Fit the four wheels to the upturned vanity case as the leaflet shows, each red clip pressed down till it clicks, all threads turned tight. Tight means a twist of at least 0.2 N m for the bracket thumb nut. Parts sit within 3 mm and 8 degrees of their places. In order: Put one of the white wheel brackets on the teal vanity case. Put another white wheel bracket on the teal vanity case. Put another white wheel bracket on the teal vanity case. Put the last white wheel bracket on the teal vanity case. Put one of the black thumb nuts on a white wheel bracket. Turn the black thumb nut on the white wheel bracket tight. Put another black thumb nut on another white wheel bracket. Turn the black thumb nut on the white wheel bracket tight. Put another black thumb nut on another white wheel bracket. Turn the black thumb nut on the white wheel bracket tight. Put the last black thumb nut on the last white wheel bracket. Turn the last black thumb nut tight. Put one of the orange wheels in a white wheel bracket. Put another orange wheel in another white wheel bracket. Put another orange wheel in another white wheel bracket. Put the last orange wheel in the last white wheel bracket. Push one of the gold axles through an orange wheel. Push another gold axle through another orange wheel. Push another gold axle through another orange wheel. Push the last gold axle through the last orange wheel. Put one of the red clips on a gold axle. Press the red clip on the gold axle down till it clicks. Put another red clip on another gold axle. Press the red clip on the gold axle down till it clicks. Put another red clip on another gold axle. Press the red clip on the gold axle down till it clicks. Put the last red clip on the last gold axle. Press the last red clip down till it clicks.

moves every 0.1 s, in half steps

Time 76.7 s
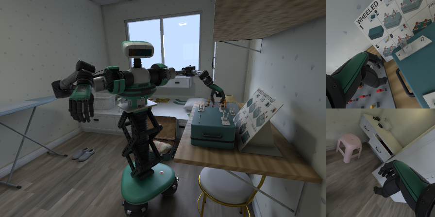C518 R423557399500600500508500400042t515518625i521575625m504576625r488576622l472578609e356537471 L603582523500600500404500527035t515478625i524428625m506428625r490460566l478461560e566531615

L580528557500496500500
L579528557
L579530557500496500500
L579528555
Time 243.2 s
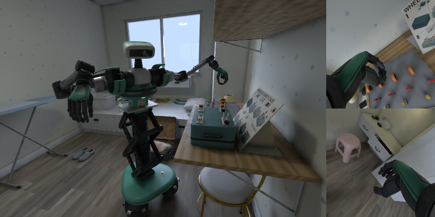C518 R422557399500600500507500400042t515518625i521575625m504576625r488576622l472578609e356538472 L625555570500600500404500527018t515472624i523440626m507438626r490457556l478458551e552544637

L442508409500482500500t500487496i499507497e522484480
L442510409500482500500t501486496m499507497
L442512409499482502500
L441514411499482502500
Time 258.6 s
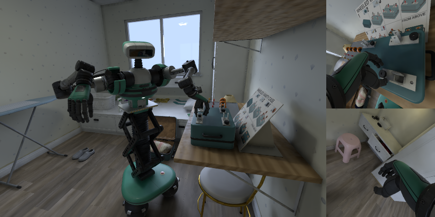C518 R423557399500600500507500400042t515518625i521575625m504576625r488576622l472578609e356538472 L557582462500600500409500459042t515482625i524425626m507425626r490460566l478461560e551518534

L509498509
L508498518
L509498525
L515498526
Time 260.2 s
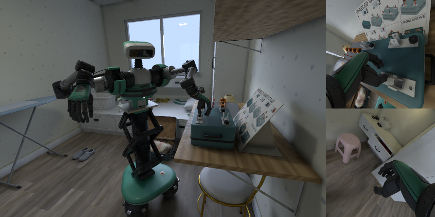C518 R423557398500600500507500400042t515518625i521575625m504576625r488576622l472578609e356538471 L559582461500600500409500459022t522468623i523430625m506431624r490460565l479461558e551518534

L474498506t497477492i499514497m499513496r500500497l501500497
L479498509t495480492i499512497m499511496r500500497
L485496510t495482492i499509497m500509497r500500497l501500498
Lt494484493i499507498m500511497r500500497l500500498
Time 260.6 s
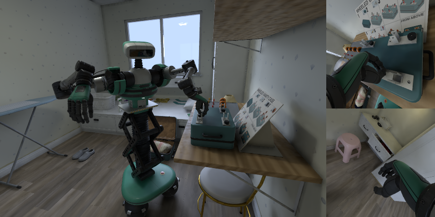C518 R423557398500600500507500400042t515518625i521575625m504576625r488576622l472578609e356538471 L557582461500600500409500459000t527452618i522443622m506438622r490460561l479460556e550518533

Li499507498m500512497r500500497l500500498
Lt493486494i499508498m500512496l500500498
L490496506t492486493i499510497m500512495r500499497l500499498
Lt492486493m499513495l500499498
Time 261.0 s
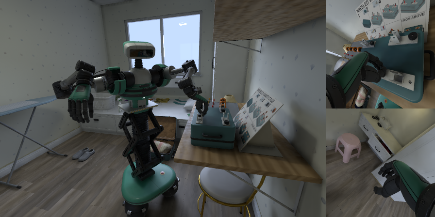C518 R423557398500600500507500400042t515518625i521575625m504576625r488576622l472578609e356538471 L557582462501600500409501459000t528450618i523442623m507441623r490460558l479460553e551518534

Lt491486493i499511496
Li498512496m499513495r500499499l500499499
Lt491488494m500513495l500499499
Lt491487494i498511496r500499499
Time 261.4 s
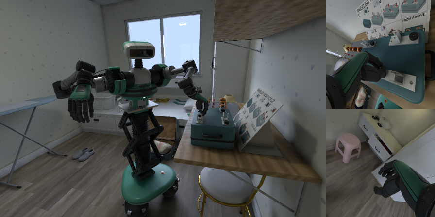C518 R423557399500600500507500400042t515518625i521575625m504576625r488576622l472578609e356538471 L557582462501600500409501459000t528447617i522444623m505444623r490458556l478459551e551518534

Li499512495m500512494r499498499
Lt491487493m500512494
Lt491487493m500513494
Lt491486492i498513495
hold
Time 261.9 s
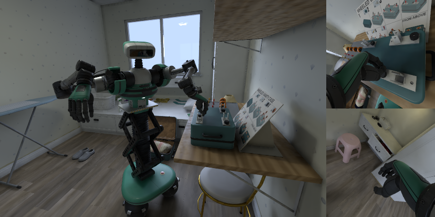C518 R423556399500600500507500400042t515518625i521575625m504576625r488576622l472578609e356538471 L557582462501600500409501459000t529446618i523444624m506445624r490457556l478458551e551518534

hold
L496498500500500500500
hold
hold
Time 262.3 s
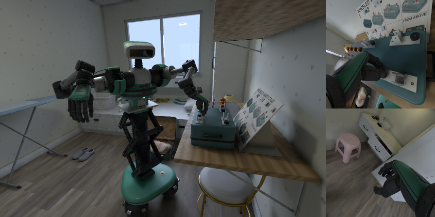C518 R423557399500600500507500400042t515518625i521575625m504576625r488576622l472578609e356538471 L557582463501600500409501459000t529446618i523445624m507446624r490457556l478458551e551518534

Lt491485492i498513495m498512494
Lt493485492m498512493
Lt492491495i498510496m499507495r500500501l500500501
L493498496t491510502i499499499m501495499r500501502l501502503
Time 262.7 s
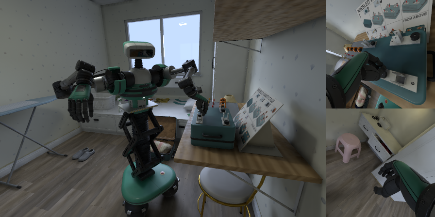C518 R423556399500600500507500400042t515518625i521575625m504576625r488576622l472578609e356538471 L557582463501600500409501459000t529446618i523443625m504447623r490457556l478458552e551518534

Lt488528505i500488501m501484502r500502505l501503505
Lt488532506i501485502m501482503r500502508l500501504
Lt487532507m501486503l500500503
Lt485530506m501495501r500501505
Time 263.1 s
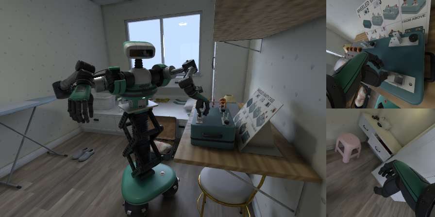C518 R423557398500600500507500400042t515518625i521575625m504576625r488576622l472578609e356538471 L558581462501600500409501458023t525467622i523429626m506430626r490459564l478460556e551518534

Lt484521502i500499500r500500502l501500502
Lt493506500
Lt501496500l500500502
Lt504492500i500501499
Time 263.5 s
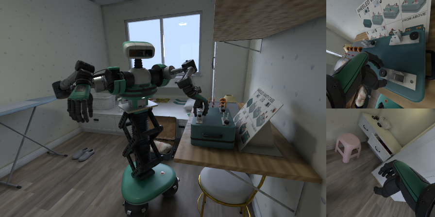C518 R422557399500600500507500400042t515518625i521575625m504576625r488576622l472578609e356538472 L556581462501600500409501459041t512484624i523428626m506429626r490460566l478461558e551518534

L498490499t503493500l500500501
L492478498t502498500i500498499m500498499
L494478499499502502500t501503500i500496500m500496499
L504488502i500496500m500496500
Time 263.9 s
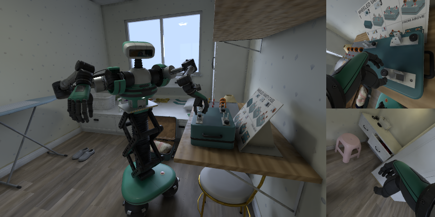C518 R422557399500600500507500400042t515518625i521575625m504576625r488576622l472578609e356538471 L556578462500600500409500459037t515479624i523427625m506427625r490460566l478461559e551516534

L507496504500500500500
hold
hold
hold
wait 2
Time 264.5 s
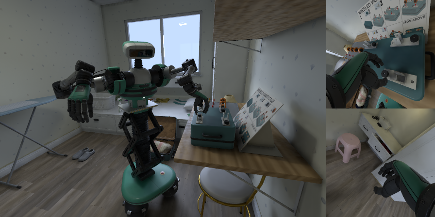C518 R422557399500600500507500400042t515518625i521575625m504576625r488576622l472578609e356538471 L556578462500600500409500459042t515482624i524425625m506425625r490460566l478461559e551516535

hold
L497500501
L494504499
L494514499
L498522499
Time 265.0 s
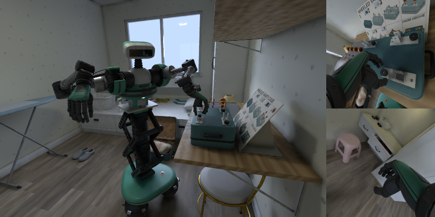C518 R422557399500600500507500400042t515518625i521575625m504576625r488576622l472578609e356538471 L556580462500600500409500459042t515482624i524425625m506425625r490460566l478461559e551517534

L500516500
hold
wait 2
Lt500495500i500504500m500505500
hold
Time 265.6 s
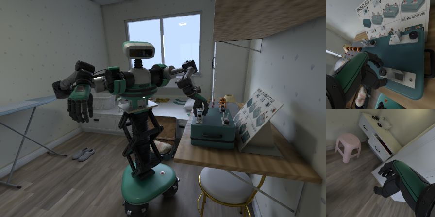C518 R422557399500600500507500400042t515518625i521575625m504576625r488576622l472578609e356538471 L556581462500600500409500459042t515482624i524425625m506425625r490460566l478461559e551518534

Li500504500
Lt500496500
Lt501486497i499506499m500507498r500500498l501500498
Lt500498500i500501500m500502500r501500500l501500500
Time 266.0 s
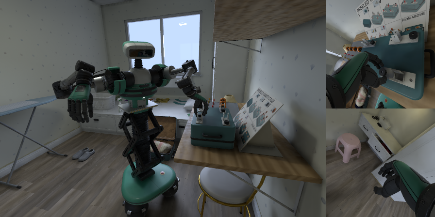C518 R423557399500600500507500400042t515518625i521575625m504576625r488576622l472578609e356538471 L556581462500600500409500459027t516473624i523431625m506431625r490460565l478461559e551518534

Lt499503501m500499501r500500501
Lt499505501m500496501r500500501
Lt500503500i500504500m500505500
Lt500501500m500506500
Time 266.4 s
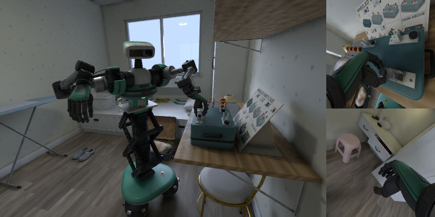C518 R423557399500600500507500400042t515518625i521575625m504576625r488576622l472578609e356538471 L556581462500600500409500459030t515476624i523431625m506431626r490460566l479461559e551518534

Li500504500
Li500504500m500505500
Li500504500m500506500
Li500504500m500501499
Li500504500m500500499
Lt500499500i500501500m500502499
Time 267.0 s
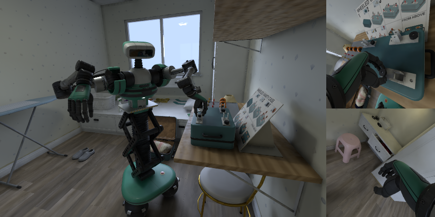C518 R423557399500600500507500400042t515518625i521575625m504576625r488576622l472578609e356538471 L556581462500600500409500459023t515476624i524439626m506438625r490460566l479461559e551518534

Lt501490498i500503499m500506498r500500499
Lt502479495i499508497m499512496r500500497l500500498
Lt503470489i498514494m499516492
Lt503469488i497515494m499517492r500500497l501500497
Lt503469487i497516494m499519491r500500497
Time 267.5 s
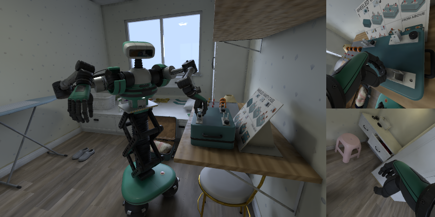C518 R423557399500600500507500400042t515518625i521575625m504576625r488576622l472578609e356538471 L556581462500600500409500459016t516471624i524440625m506440625r490460563l479461557e551518534

Lr500500497l501499498
Lr500500497l500500498
Lt502470488r500500497l500500498
hold
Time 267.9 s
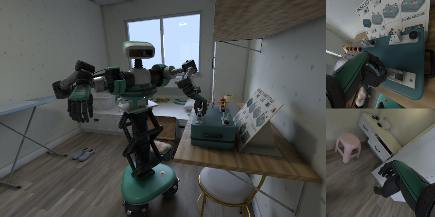C518 R423557399500600500507500400042t515518625i521575625m504576625r488576622l472578609e356538471 L556581462500600500409500459015t516471624i524440625m504441625r490460560l479460554e551518534

Lr500499497l500499498
hold
hold
L500498500500530500500r499499499l500499499
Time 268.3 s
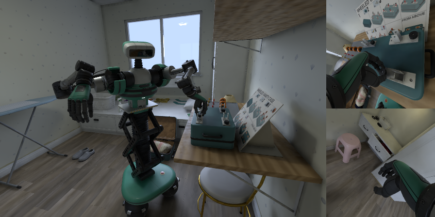C518 R423557399500600500507500400042t515518625i521575625m504576625r488576622l472578609e356538471 L556581462500600500409500459015t516471624i524440625m504441625r490459557l479459552e551518534

L500498500500558500500e528476540
L500498500497570501500
L498498499497570501500t500474490i497514494m501514493r500498499
L498496499498570499500
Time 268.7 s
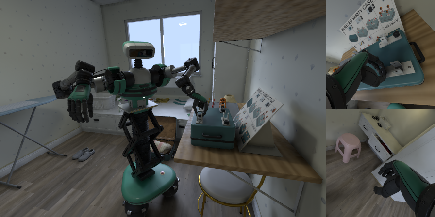C518 R423557399500600500507500400042t515518625i521575625m504576625r488576622l472578609e356538471 L556582462500600500400500506015t516471624i524440625m504441625r490458556l478458551e558514543

L498496499498570499500e533488557
L498496499500570500500t500476491i497514495
L500496500499570502500t500479493i498512496m501513494
L500496500497570501500t501478492m501514493
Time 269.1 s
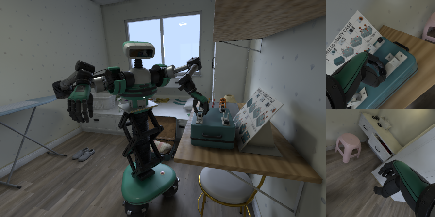C518 R423557399500600500507500400042t515518625i521575625m504576625r488576622l472578609e356538471 L556582462500600501413500550016t514471624i524440625m505441625r490457556l478458551e565514555

L499496502498570499500t501479493m500513494e524508552
L497496501500570500500i497511496
L497496501499570502500t502475491i496513495m499515493
L499496502499570502500t502472489i496515494m500517491
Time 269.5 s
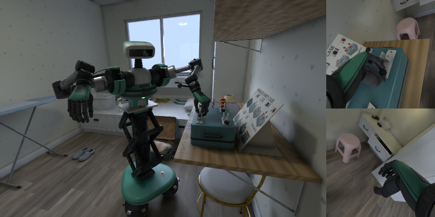C518 R423557398500600500507500400042t515518625i521575625m504576625r488576622l472578609e356538472 L555582462500600501457500590016t514471624i524440625m505440626r490457556l478458551e569517566

L501496503500570500500t503469488i497516494m500518491e510516528
L501496503500572500500i497517493
L501494503499572502500
L501496503499570502500t503470488
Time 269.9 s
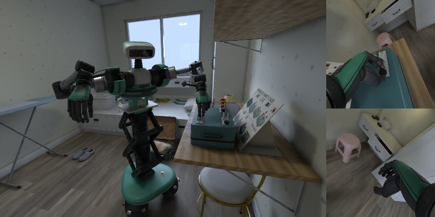C518 R423557398500600500507500400042t515518625i521575625m504576625r488576622l472578609e356538471 L555582462501600501502499600016t514471624i524440625m506440626r490457556l478458551e572522569

L501496503499570502500
L500496504500572500500
L498496504501570498500t498472488i497521491e492524464
L496496503501544498500m500519489
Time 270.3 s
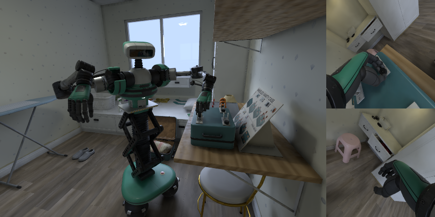C518 R423557398500600500507500400042t515518625i521575625m504576625r488576622l472578609e356538471 L556582462500600499556501583015t518469624i524438626m505441626r490457556l478458551e571530565

hold
L500494504503504499500i495518493m498518490
hold
hold
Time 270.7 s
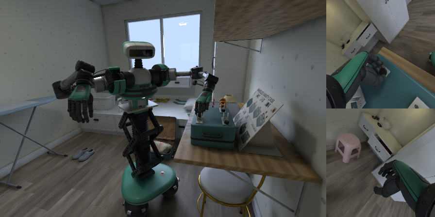C518 R423557398500600500507500400042t515518625i521575625m504576625r488576622l472578609e356538471 L555582462499600499562501579014t515470624i525439625m504441626r490457556l478458551e571530564

L500498500500500500500i496519492m503517490
L500498500
hold
hold
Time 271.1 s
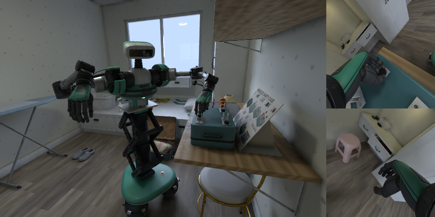C518 R423557399500600500507500400042t515518625i521575625m504576625r488576622l472578609e356538471 L555582462499600499562501579013t514470624i525440625m501444624r490457556l478458551e571531564

Lt502475490i496516493
L501496503t501489497i498507498m503507497
L503494504501500498500t500501500i500499500m500499500
Li500499500
Lt500502500i500499500m499499500
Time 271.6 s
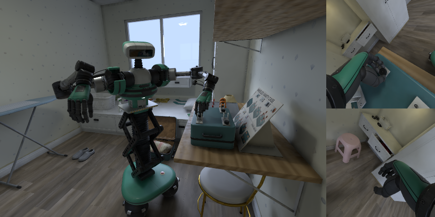C518 R423557398500600500507500400042t515518625i521575625m504576625r488576622l472578609e356538471 L555582462500600500562500579017t514471624i525437626m501442625r490457556l478458551e571530564

Lt500502500i500499500m499499500
Lt500504500i500496499m500494500r500501502l500501501
Lt501505500i499493499m503489499r500502504
Lt501503501m505488500r500503505l501502505
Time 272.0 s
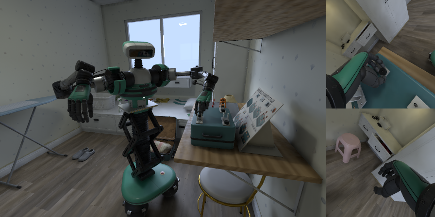C518 R423557399500600500507500400042t515518625i521575625m504576625r488576622l472578609e356538471 L556581462500600500562500579026t514475624i525433625m501436625r490458558l478459552e571530564

L500500500i499497500m503494500r500501506l501501504
Lm502498501r500500504
Li499501500m502499501r500499503l500500502
L496500500500498500500r500500502
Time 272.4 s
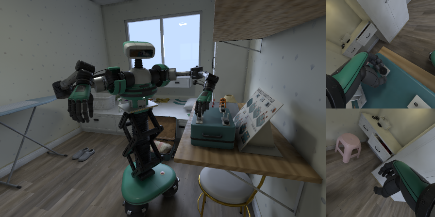C518 R423557399500600500507500400042t515518625i521575625m504576625r488576622l472578609e356538471 L556581462500600500561500579031t515476625i524430625m504430625r490459563l479460556e571530564

L495500502501470498500m503499500r500500502l500500502
L495500502501436498500m503499500l500500502e506462535
L497498501500420500500m503499500r500501501
Re500502500 L498498499500418500500m501500500e493440517
